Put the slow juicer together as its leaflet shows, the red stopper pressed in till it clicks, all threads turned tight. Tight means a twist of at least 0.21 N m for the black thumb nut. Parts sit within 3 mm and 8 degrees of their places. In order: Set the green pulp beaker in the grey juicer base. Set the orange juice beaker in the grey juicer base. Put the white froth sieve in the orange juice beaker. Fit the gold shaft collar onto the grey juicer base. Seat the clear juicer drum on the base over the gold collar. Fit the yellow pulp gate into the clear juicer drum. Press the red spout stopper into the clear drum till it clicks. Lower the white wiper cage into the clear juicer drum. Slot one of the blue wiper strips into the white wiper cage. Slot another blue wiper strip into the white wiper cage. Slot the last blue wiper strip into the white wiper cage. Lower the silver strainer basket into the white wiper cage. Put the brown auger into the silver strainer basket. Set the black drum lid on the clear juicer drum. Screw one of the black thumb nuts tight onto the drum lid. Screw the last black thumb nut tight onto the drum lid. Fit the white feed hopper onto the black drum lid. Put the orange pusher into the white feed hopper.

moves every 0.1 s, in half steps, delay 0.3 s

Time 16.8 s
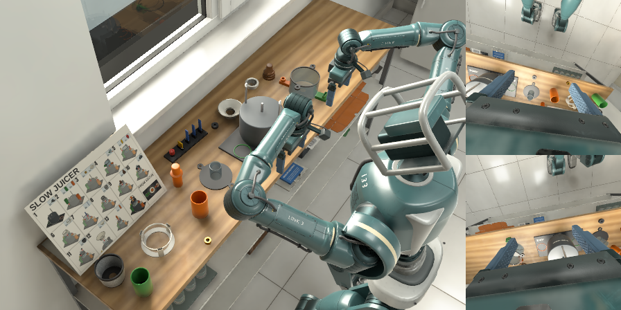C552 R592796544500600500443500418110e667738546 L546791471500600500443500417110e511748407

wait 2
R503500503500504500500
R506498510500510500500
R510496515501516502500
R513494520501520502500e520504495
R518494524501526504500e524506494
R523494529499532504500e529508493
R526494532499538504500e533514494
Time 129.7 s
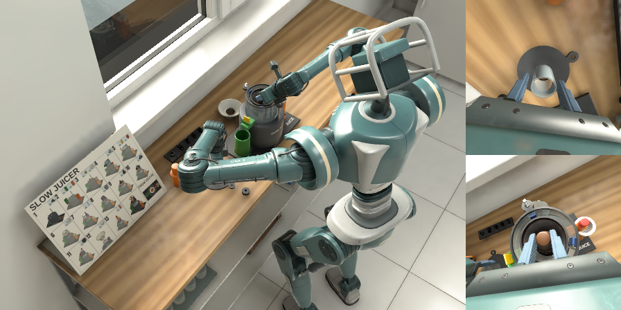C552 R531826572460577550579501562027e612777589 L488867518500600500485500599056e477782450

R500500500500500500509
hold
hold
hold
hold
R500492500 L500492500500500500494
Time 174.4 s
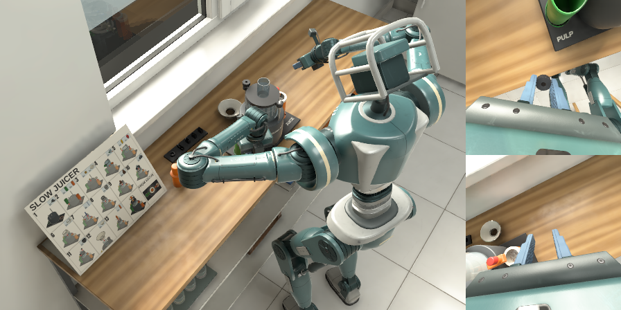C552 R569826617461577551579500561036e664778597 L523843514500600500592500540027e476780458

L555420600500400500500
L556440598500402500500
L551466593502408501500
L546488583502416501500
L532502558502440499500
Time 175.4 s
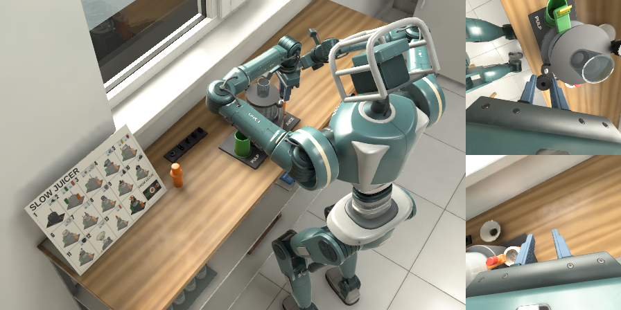C552 R569826617461577550579500561036e664778597 L548813560500600500462500593027e495762507

hold
L493500496
L487502494
L485502496
L487506496
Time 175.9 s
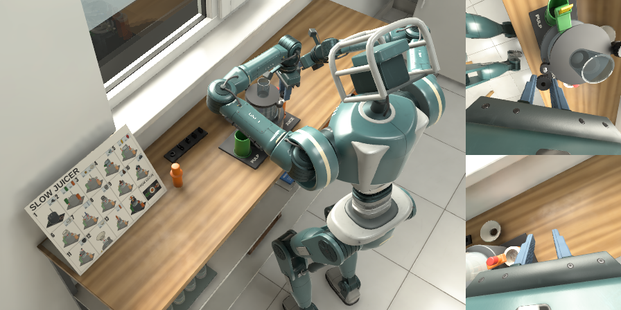C552 R569826617461577550579500561036e664778597 L549813560500600500461500592027e496762508

L493514496
L497520497
L498520499
L499514502
L500508500
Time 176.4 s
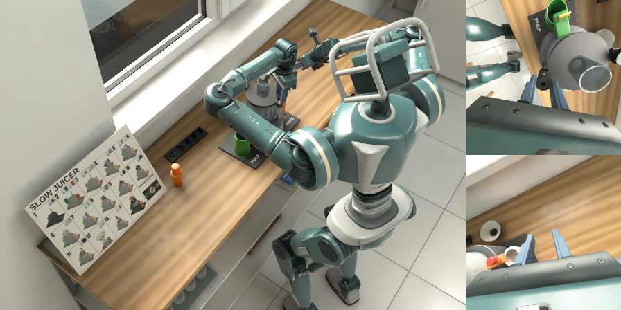C552 R569826617461577550579500561036e664778597 L546816559500600500461500592027e494763506

L500504500
hold
hold
L500504500500528500500e500498500
L500504500500560500500
L499504502502588501500
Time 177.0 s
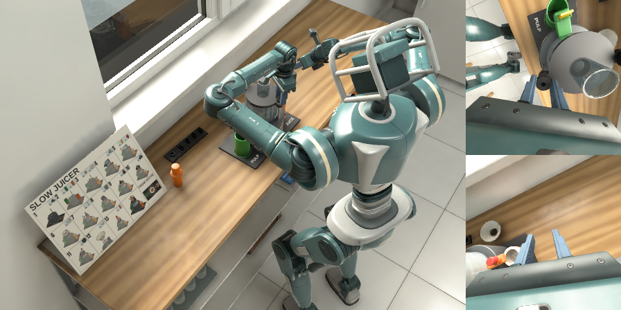C552 R569826617461577550579500561036e664778597 L546818559500600500461500592027e493765506

L499504502502604501500
L499504502502612501500
L499504502502616501500
L499504502502616501500
L499504502502614501500
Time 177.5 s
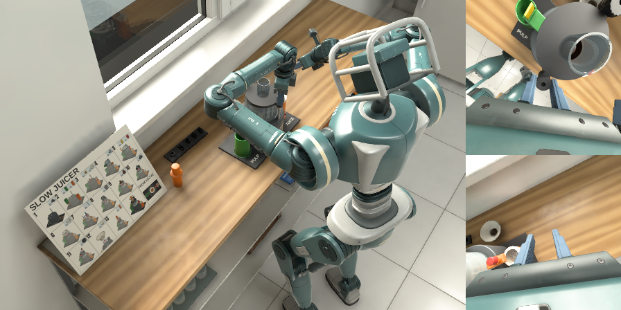C552 R569826617461577551579500561036e664778597 L546818559500600500517500598027e493766506

L499504502502614501500
L499504502502616501500
L499504502500616500500
L501504502500614500500
L501504502502614501500e500502500
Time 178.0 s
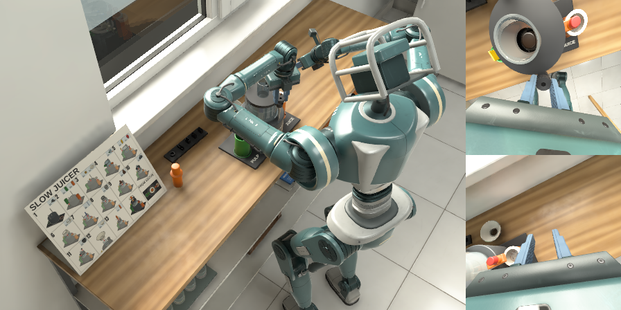C552 R569826617461577550579500561036e664778597 L545818559500600500594500535027e493769507

L501504502500616500500
L501504502500616500500
L501504502502614501500
L502504501500614500500
L502504501500616500500
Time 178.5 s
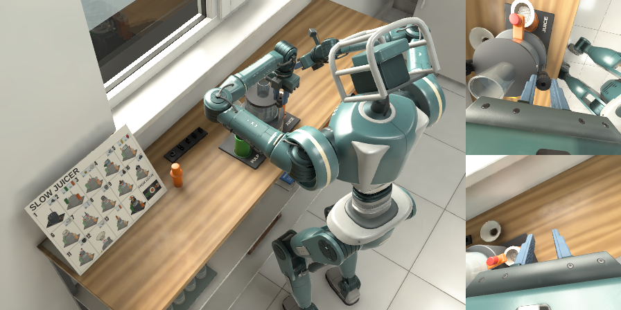C552 R569826617461577551579500561036e664778597 L545818559500600499577500436027e493770507

L502504501500616500500
L502504501500616500500
L502504501500616500500
L502504501500616500500
L502504501500614500500
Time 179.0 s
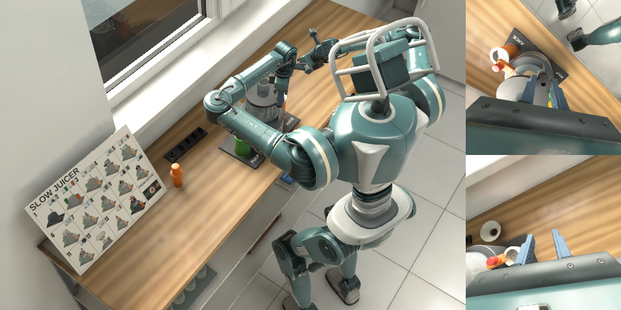C552 R569826617461577550579500561036e664778597 L545818559500600500473500404027e493773507

L502504501500614500500
L502502501500616500500
L500502500500614500500
L500502500500598500500
L500502500500576500500e500500500
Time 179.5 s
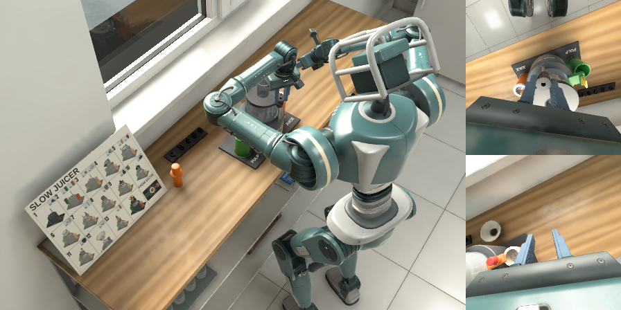C552 R569826617461577550579500561036e664778597 L545818559500600500407500464027e493774508

L500502500500544500500
hold
hold
L500502500500500500500
L500502500500496500510
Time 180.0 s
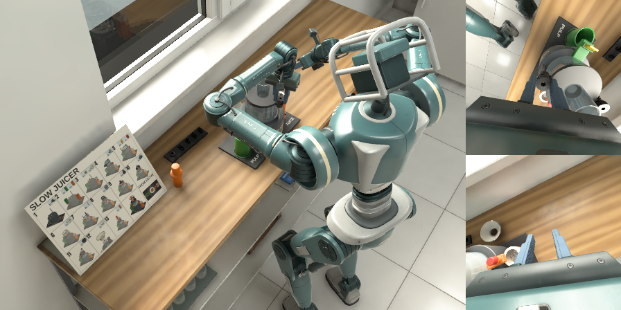C552 R569826617461577551579500561036e664778597 L545818559500600500409500540027e493775508

L500502500500470500508
L500502500500438500500
L500500500500408500500
L500500500500390500500
L500500500500382500500
L500500500500380500500e499490498
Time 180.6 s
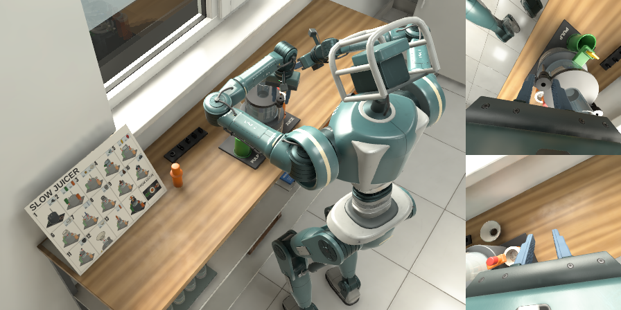C552 R569826617461577550579500561036e664778597 L545819559500600500402500519035e493775508

L500500500500380500500
L500500500501380498500
L500500500501380498500
L500500500500380500500
L500500500500380500500
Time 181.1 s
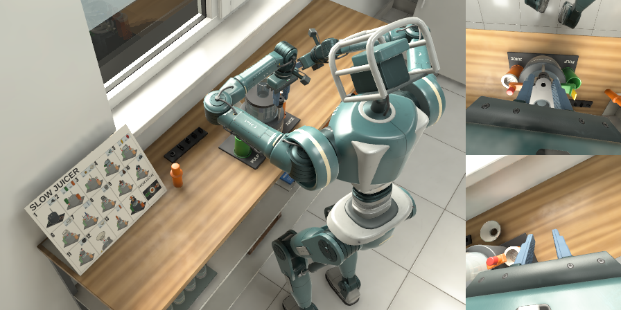C552 R569826617461577550579500561036e664778597 L545819559500600500435499424035e493773507

L500500500500380500500
L500500500500380500500
L500500500500380500500e501486498
L502500501500380500500
L500500500500380500500
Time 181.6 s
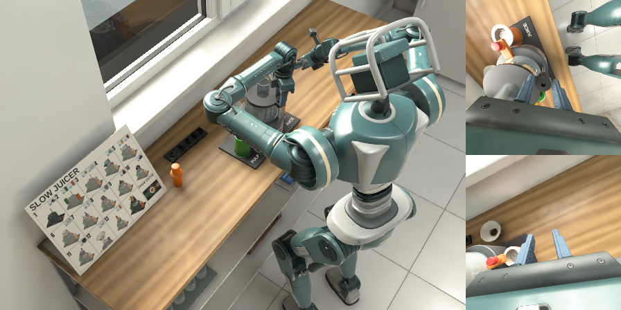C552 R569826617461577550579500561036e664778597 L545819559500600500539500408035e493772507

L500500500500380500500
L500500500500380500500
L500500500500380500500
L500500500500380500500
L500500500500380500500
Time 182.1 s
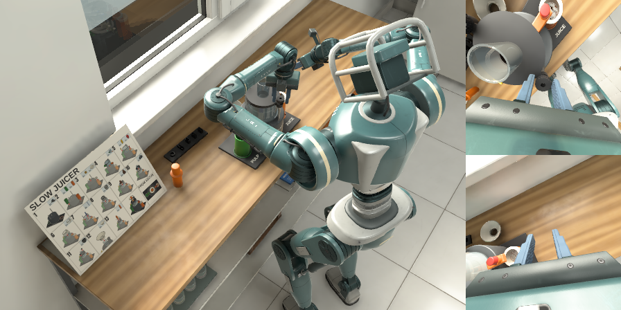C552 R569826617461577550579500561036e664778597 L545819559500600500600500493035e493770507

L500500500500380500500
L500500500501380498500
L500500500501384498500
L498500499500400500500e499484496
L500500500500426500488
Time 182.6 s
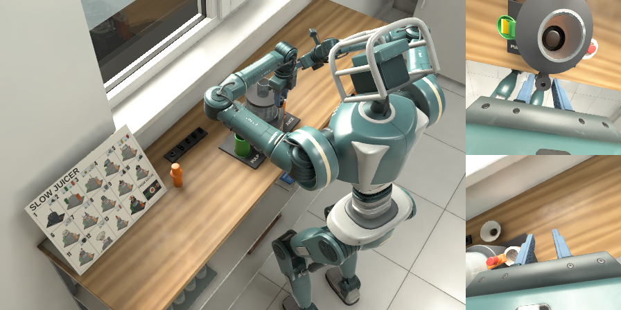C552 R569826617461577550579500561036e664778597 L546819559500600500551500586035e493768507

L500500500500484500500
L500500500500544500500
L500500500500588500500
L500500500500610500500
L499500502499620502495
